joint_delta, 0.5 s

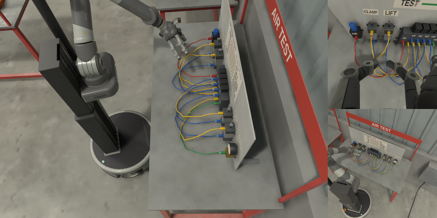R joints -83 35 -65 126 33 8 99, 608 161 254, 64 -14 -76, -22 -98 0, 20, tips 0 -23 175, 30 125 156, 0 21 178, -30 125 156. Torso joints 866. Base. Camera 342 -923 1368, 3 50 -87, 97 -21 -8

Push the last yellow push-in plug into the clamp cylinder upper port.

done
